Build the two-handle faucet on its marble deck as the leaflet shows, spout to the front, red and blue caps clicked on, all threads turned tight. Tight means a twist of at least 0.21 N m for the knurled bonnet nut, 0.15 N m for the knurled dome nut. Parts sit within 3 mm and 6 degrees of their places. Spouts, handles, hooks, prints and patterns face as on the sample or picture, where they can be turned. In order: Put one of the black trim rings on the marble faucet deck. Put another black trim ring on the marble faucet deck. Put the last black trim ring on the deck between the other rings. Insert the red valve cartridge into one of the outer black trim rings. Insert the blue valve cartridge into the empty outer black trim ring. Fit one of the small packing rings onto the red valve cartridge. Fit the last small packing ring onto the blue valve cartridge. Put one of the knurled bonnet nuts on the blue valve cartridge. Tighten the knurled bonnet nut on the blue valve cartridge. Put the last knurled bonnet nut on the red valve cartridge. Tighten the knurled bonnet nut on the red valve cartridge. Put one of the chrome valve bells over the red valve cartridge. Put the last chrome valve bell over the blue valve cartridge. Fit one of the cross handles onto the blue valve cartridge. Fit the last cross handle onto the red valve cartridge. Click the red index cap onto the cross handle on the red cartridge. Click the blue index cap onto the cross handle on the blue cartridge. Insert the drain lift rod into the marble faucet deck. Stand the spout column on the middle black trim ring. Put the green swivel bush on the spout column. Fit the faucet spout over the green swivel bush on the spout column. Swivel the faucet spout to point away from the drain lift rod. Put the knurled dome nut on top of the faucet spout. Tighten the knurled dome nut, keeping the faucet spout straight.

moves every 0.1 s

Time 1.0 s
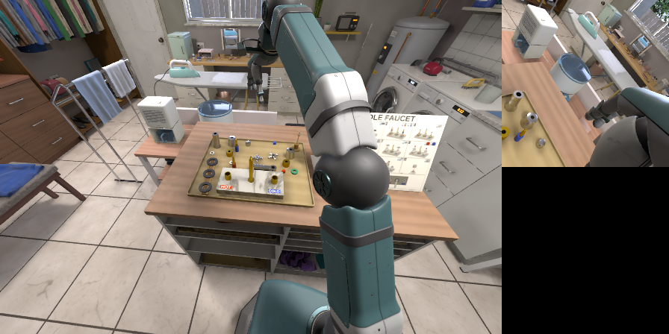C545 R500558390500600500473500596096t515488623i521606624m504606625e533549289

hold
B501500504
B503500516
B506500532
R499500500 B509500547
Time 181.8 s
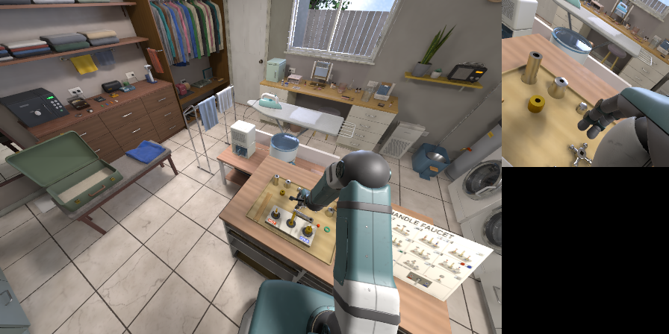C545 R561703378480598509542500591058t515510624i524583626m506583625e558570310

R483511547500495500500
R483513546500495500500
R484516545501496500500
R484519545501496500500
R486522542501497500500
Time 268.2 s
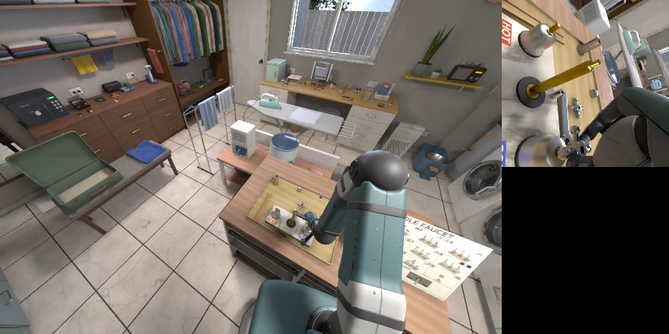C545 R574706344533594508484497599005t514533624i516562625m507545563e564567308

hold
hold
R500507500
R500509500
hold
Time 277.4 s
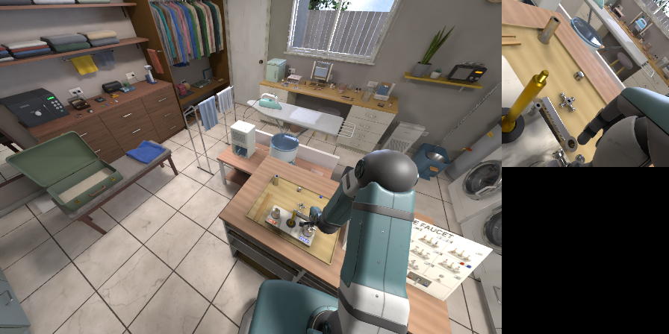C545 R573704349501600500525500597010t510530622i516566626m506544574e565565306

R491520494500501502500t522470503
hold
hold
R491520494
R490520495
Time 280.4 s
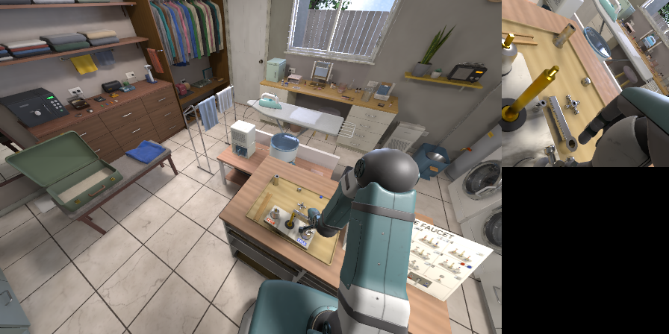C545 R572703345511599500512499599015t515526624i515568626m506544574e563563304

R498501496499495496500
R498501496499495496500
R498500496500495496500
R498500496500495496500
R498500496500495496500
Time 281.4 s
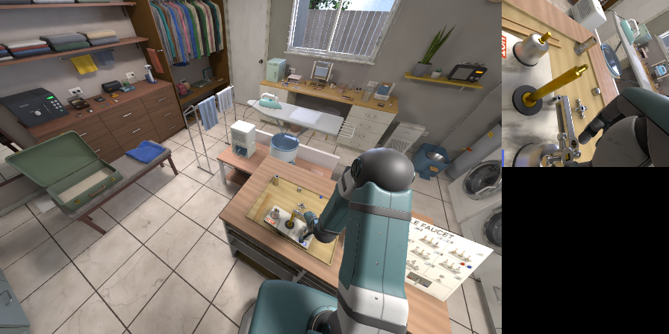C545 R570703341524597502492500600015t515526624i515568626m506544574e562563304

R499501498500497498500
hold
R500500499
hold
hold
R501505500
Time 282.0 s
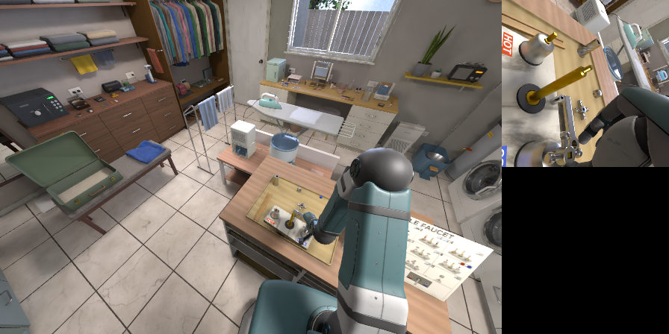C545 R570703340526596503489500599015t515526624i515568626m506544574e562563305

R502509499
R502507499
R501503500500500500500
hold
hold
Rt500505500i500494500
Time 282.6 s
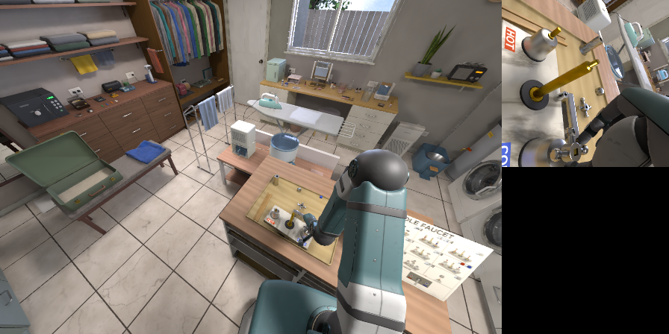C545 R570706340526596503489500599015t515526624i515568626m506544574e562566307

hold
Ri500494500
Rt500499500i501493500
Rt500501500i500497499
Rt501513496i502486495m500500498
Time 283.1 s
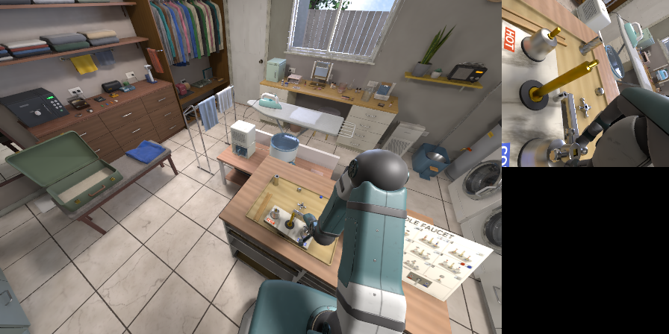C545 R570706340526596503489500599009t515529624i515561626m506544574e562566307

R500500499t502522493i504479491m501500497
Rt503525491i505477490
Rt504525490i505474488m500500497
Rt504523490i504471485m500500497
Rt504526487i504468482m500500497
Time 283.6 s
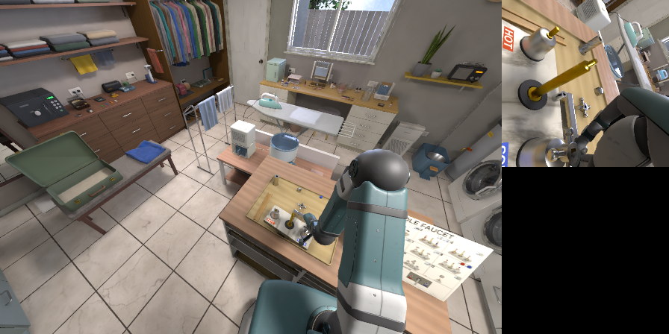C546 R570706340526596503489500599000t514538622i517558625m506544570e562566306

Rt506529485i507465479m500500497
R499502498t506530483i507465478m500500497
R499503498t506533482i508463478m500500497
Rm500500497
hold
Rt506534481i508463478m500500497
hold
R498506497
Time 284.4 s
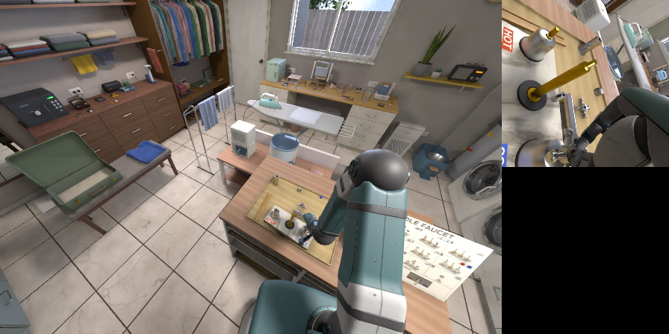C545 R570706340526596503489499599000t514538622i516556625m507544563e562566306

R498510497
R498513496
R498517496
R498520495
R498522495
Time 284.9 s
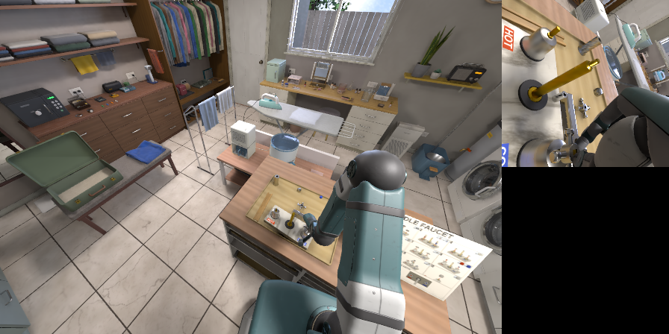C545 R571707341527596504489499599000t511540621i516558625m507544563e563567309

hold
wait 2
R498516496t508527487i507466481m500501499
R498517496t507520492i506472487
Rt506513496i504479491
Rt506507499i503484495
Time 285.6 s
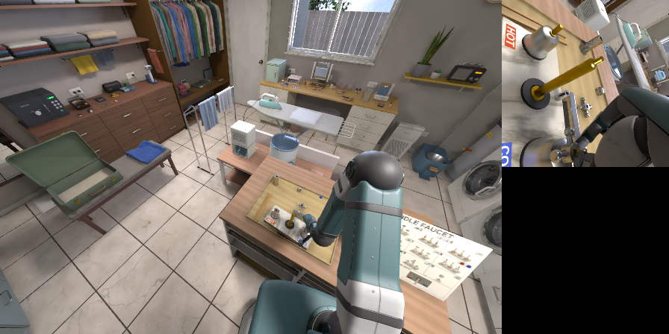C545 R571708341527596504489499599000t511540621i516559626m507545562e563569310

R499517497t505504500i502487496
Rt505502501i502488496
Rt505499502i502489497
R498518498t505498502i502490497m500500501
R498520498t505497502m500500502
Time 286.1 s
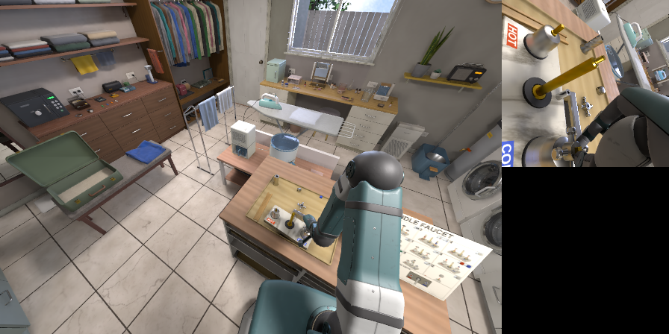C545 R571708341527596504489499599000t510542621i515562627m507545563e564569310

Rt505496502i501490497
Rm500499502
Rm500499502
Ri502490497m500499502
R499517500t506495504m500500502
R500510503
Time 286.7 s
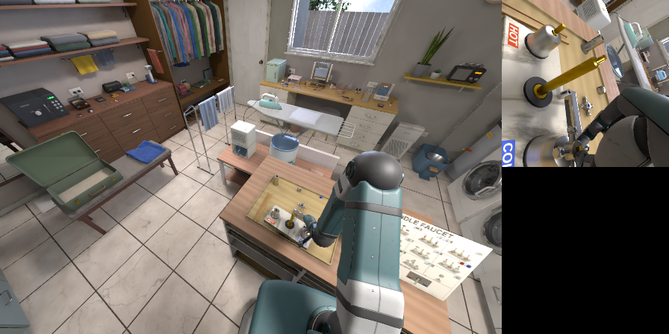C545 R571708340527596503489499599000t510542620i515563626m507544566e564569310

R500503505i501490498m500500502
R500503504
Rt503497501
hold
hold
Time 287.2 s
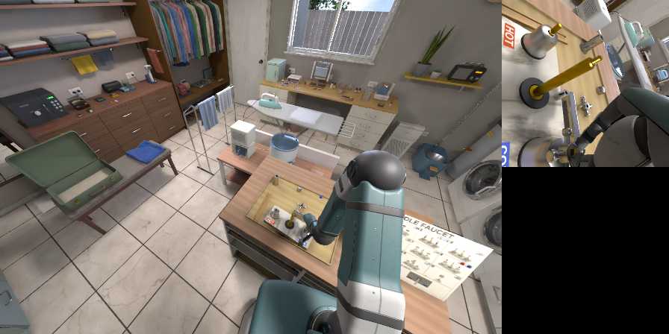C545 R571708341526596503489500599000t513537623i516558626m507544568e563568308

R500500500500500500500
hold
R500501500
hold
R500500500
Rt501501500
Rt501502500
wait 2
Rt500501500i500499500
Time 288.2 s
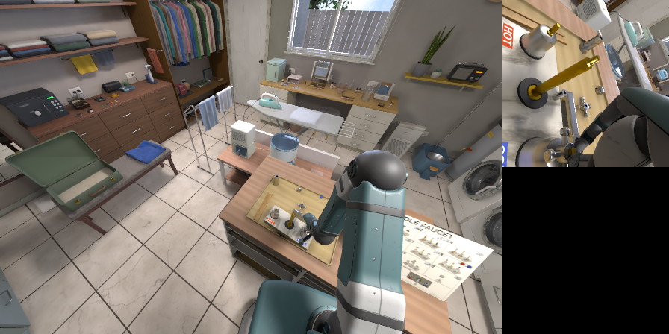C545 R571707341527596503489500599000t514536624i516556626m507544568e563567308

Rt500499500i500499500
Rt500497500i500502500
Rt500495500i499504500
Rt501489500i499513499m500500502
Rt501487501i499513500
Rt502488501i500509500m500500502
Rt501497501m499500502
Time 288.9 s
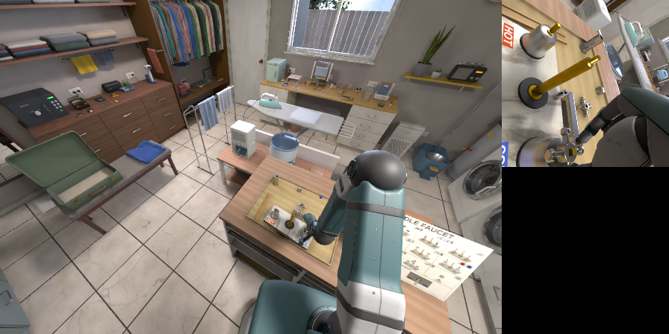C545 R571707341527596503489500599020t515522624i515569625m507544570e563567308

R499500500t501502500m499500502
R498499499t500503500m500500502
Rm500500502
Rm500500502
R500500500m500500502
hold
Rm500500501
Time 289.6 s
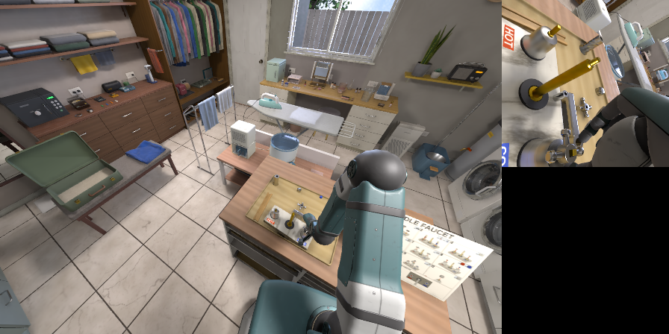C545 R570707341526596503489500599017t515524624i516569625m506544574e563567307

R500496500t500497500i500503500
R500489502
R501485511
R503485527500499500500
R505490540
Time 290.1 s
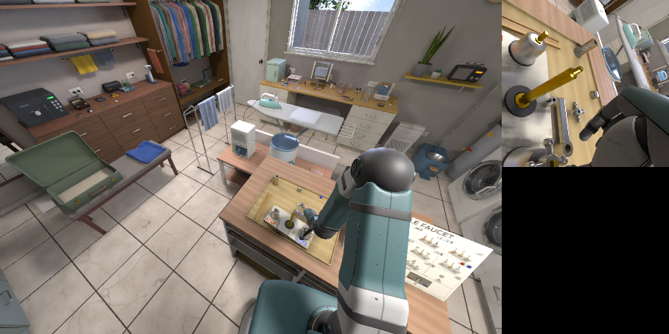C545 R571701347526596503489500599021t515521624i516572625m506544574e561562304

R506499547500499500500
R506508549500498500500
R506513549
R505518548
R505522546501499500500
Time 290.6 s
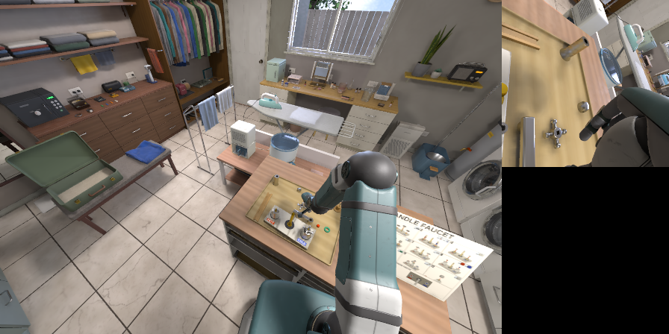C545 R574706373526596503487501599022t515521624i516572625m506544574e562572311

R504527541
R503531535501499499500
R502530523
R501524510
R500514503
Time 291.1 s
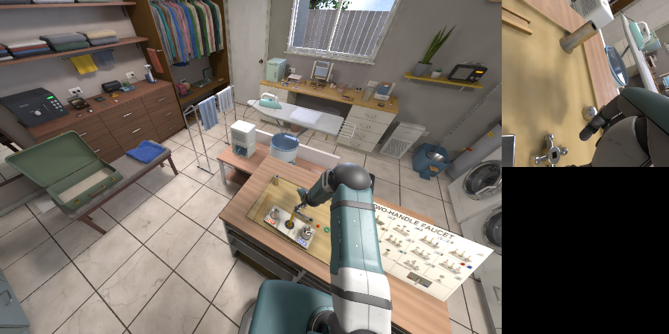C546 R576721388527596504485500599022t515521624i516572625m506544574e563590320

R499506500500500500500
hold
hold
hold
R500508499t500504500i499496500
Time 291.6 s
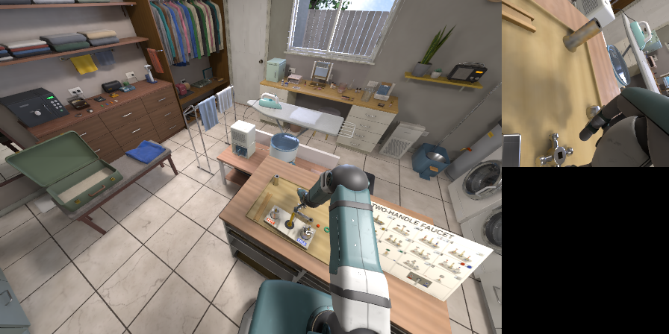C545 R576722388527596504485500599021t515521624i516572625m506544574e563591321

R500517499
R500520499t500502500i499500500
R500517500500501501500t500505499i500497499m500500499
R501509500500506504500t499500500i500499500m500500501
R502502500500511508500t500503499i501496499m500500499
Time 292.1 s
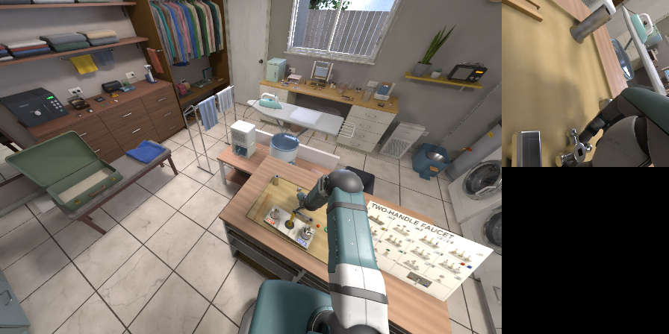C545 R576730388522597502491500600015t515526624i515569625m506543574e563598323

R503500500500514510500m500500497
R503500500500515511500
R502500500501515511500t500501500m500500497
R502499500501514510500m500500497
R502500500502514510500
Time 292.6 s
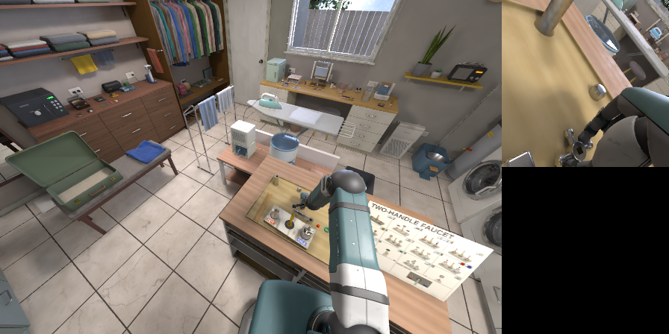C545 R576730388502600499519500598012t515528624i516566624m506544569e565598322

R502500500502513509500
R501500500500503502500
R500500500499493495500
R499500500499489493500i500499500
R498500500499489493500
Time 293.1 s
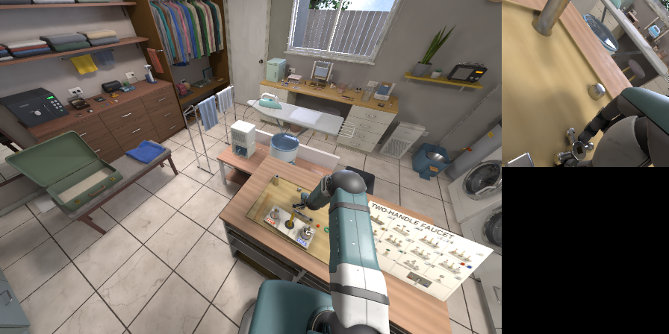C545 R576731388505600499516500599012t515528624i516566624m506544568e565598322

hold
R500500500500498499500
Rt500501500
hold
Rt500497501i499503501m500500503
Rt500497501i499502501m500500502
Rm500500502
Rm500500502
hold
Rm500500502
Rm500500502
Rt500506500i500496500m500500502
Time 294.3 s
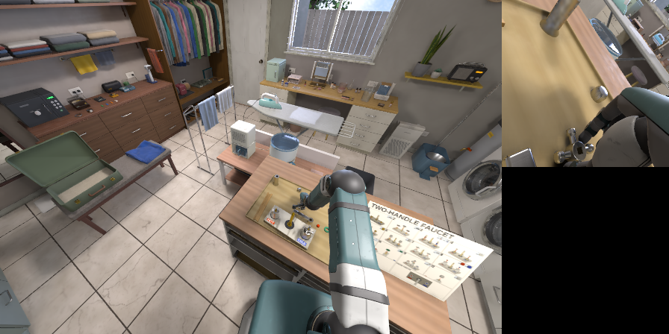C545 R576731388507600499512500599015t515526625i515568625m507543573e565598322

hold
Rt500506500i500495500
Rt500505500i500495500
R499498500500499500500t500502499i500498499
R498493499t501514496i502487496m500500499
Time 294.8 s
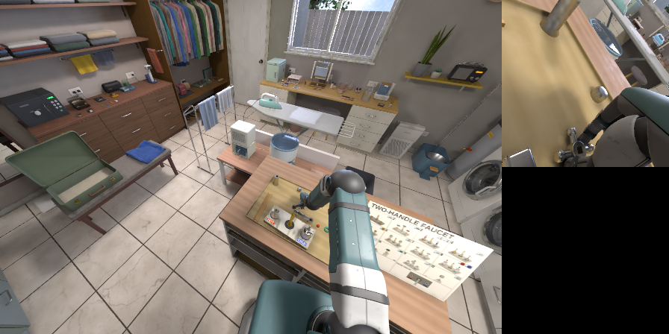C545 R576730388507600499512500599008t515531625i515564626m507543574e565598322

R494485498500499500500t502525490i504477490m500500497
R484477494500497500500t503530487i505472488
R474471490500495500500t503526489i505475489m500500497
R466468487500494500500t503528488i505472488m500500497
R461469485500493500500m500500497
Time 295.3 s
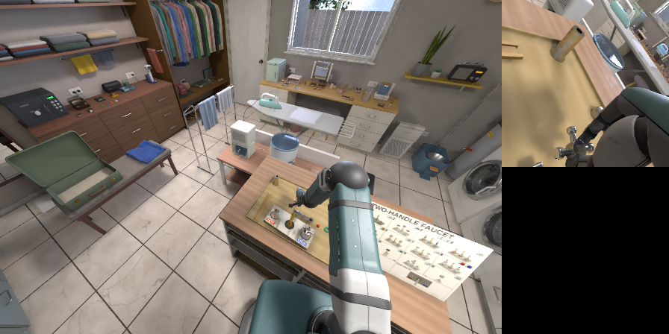C545 R566718384508600500505500600004t515534624i515563625m507543570e559585319

R458470485499492500500m500500497
R457471485499492500500i505471487m500500497
R456472484500491500500
R456474484500491500500m500500497
R456476484499491501500
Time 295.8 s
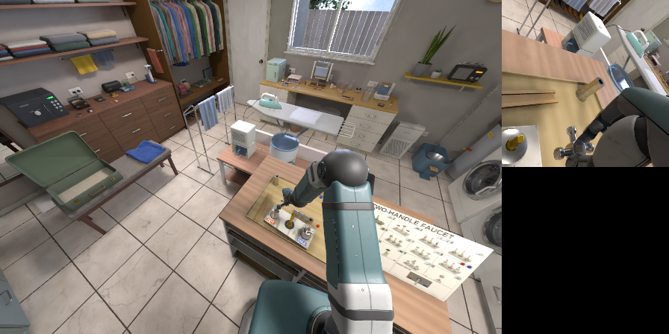C545 R543702375508600502488499599004t515534624i515562625m507543566e546569311

R461481486499492501500
R474493491500495500500m500501498
R485501496500497500500
R493503499
hold
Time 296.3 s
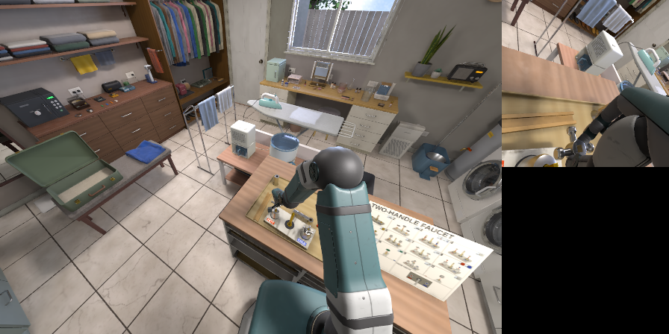C546 R531698371508600502480500598005t515534624i515562625m507544563e540565307

hold
hold
R501504497500501501500
R501509493
R502511492501502501500
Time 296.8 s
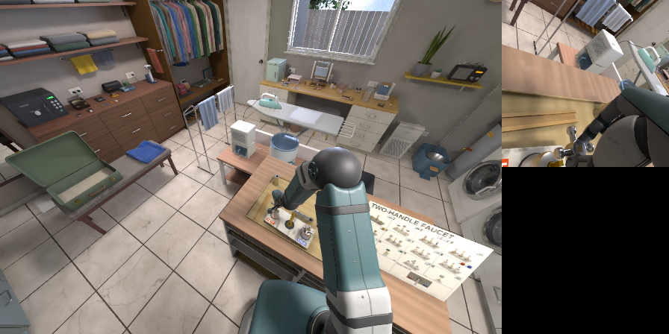C545 R531700369507600502481500598005t515534624i515562625m507544563e540566308

R502511493501502501500
R502509496
R502506500500501500500
R502504503
R502504503
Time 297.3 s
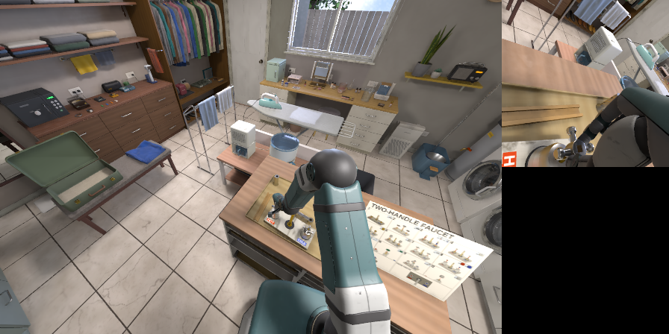C545 R532704368506600502483499599005t515534624i515562625m507544563e541569310

R501503502
hold
hold
R501503501t504533485i506468485m500501500
R501505500t505535482i507466482
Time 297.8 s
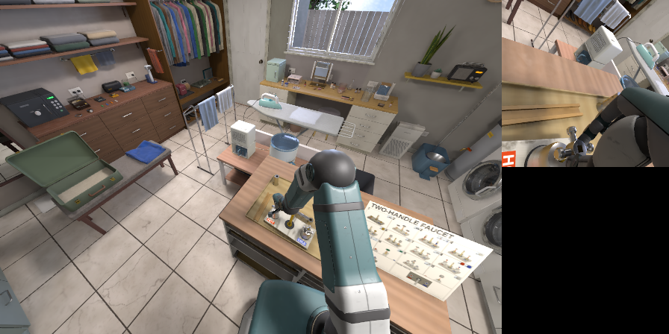C545 R532705369506600503483499599005t515533624i516562625m507545563e541570311

R501505500t505536482i507465482
hold
hold
R500507500
R500509500
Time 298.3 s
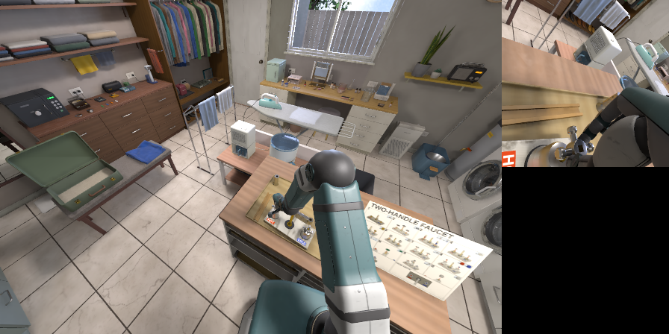C545 R532705369506600503483498599005t515534624i516562625m507545563e540570312

R501509500
hold
hold
R500504500t502519493i503481493
R500501500t501500500i500499500
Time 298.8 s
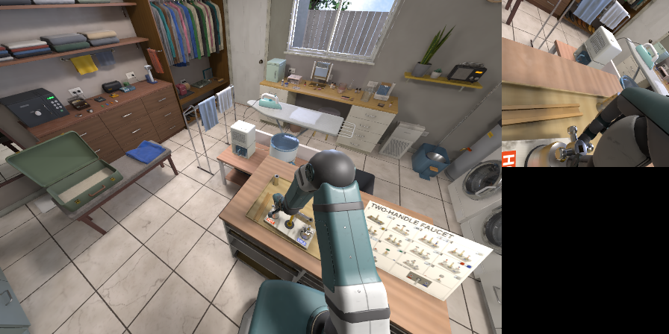C545 R532705369506600503483498599006t515533624i515562625m507545563e540570311

R500500500t500498500i500502500
Rt500497500i500504500
R500497500t500493500i500506500m500500502
R499493501t500492500i500506500m500499506
R498491500t501495500i500503500
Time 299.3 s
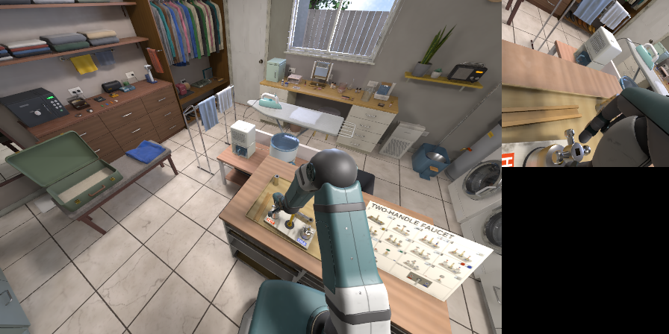C545 R532703369506600502483498598017t515525624i515570625m507544566e541569310

R498491500500500500500i500500501m499500506
R499494500i500499500m499500505
Rm500500502
Rm500500502
Rm500500502
Rt500504500i500496500m500499503
hold
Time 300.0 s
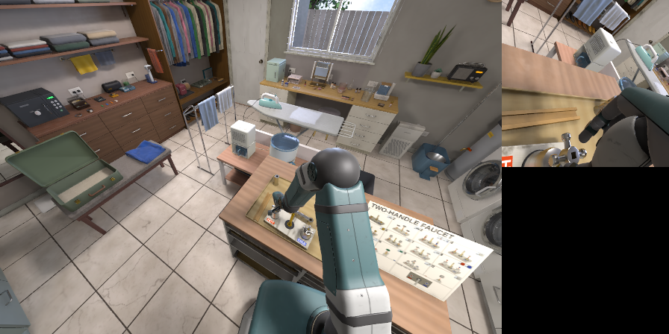C545 R531701369505600502483499598016t515525624i515569625m506544573e540567309

Ri500496500
Rt500503500i500495500
Rt500503500
hold
Ri500497499
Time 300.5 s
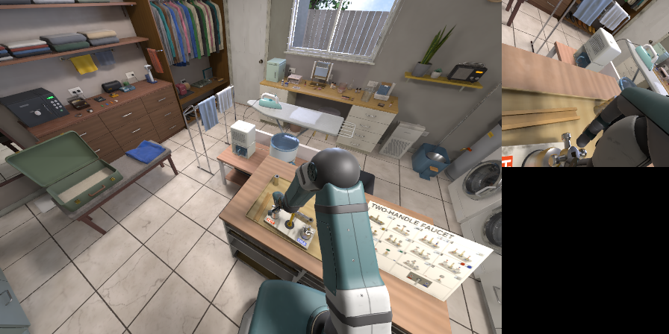C545 R531701369505600502483499598007t516530624i516562625m506543574e540567309

Rt501513496i502486495m500500498
Rt500504499i501495499m500501500
Rt501514495i502487495m500500498
R500501500t502520492i504482492m500500497
R501503500t499498501i499502501m500500501
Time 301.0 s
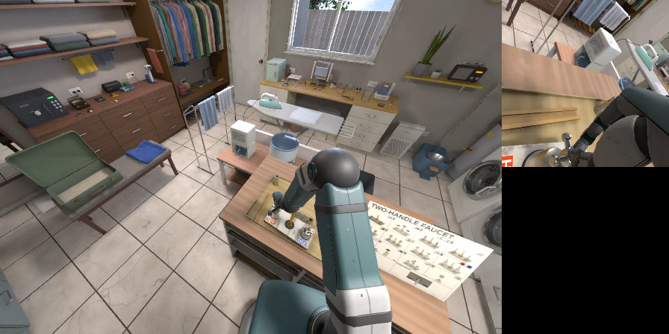C545 R531702369505600502483499598000t516541621i517551622m507543571e540567309

R501506500t499491504i498511504
R501507499t499491503i498511503
R500509499t499492502i498511503
R500510499i499508502
R500509498t500499500
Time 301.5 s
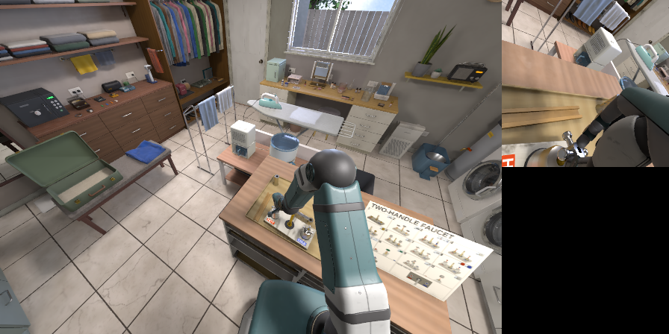C545 R531704369505600503483498598007t515531624i515561625m506544574e540569310

Ri499504501
Rt500501500
hold
R501506499
hold
R500503498
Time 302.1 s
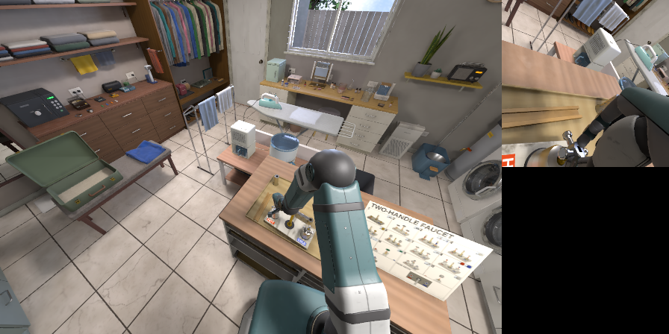C545 R531704369505600504483497598006t515532624i515562625m506544574e540569311

R500501496
R500500494i500501501
R500499492
R500497493i500498500
R500496495i501495499
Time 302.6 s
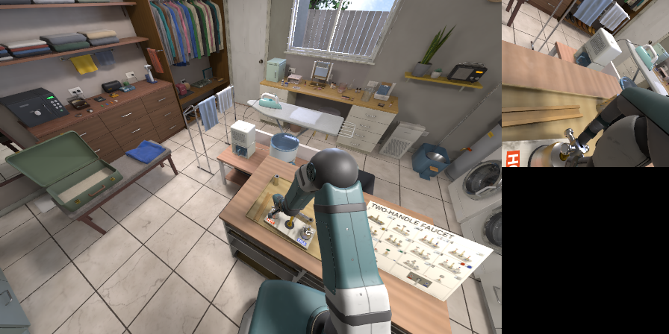C545 R531703366505600503483498598009t515532624i514568627m507544574e540567309

R500497497i501493498
Ri501493498
hold
Ri500495499
hold
R501502498
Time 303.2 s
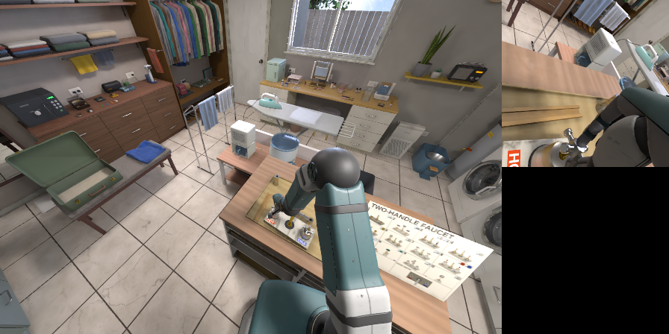C545 R531702366505600503483498598006t515532624i515562626m507544574e540566308

R501504497
R502505496
R504505494i501495498
hold
Ri501493498
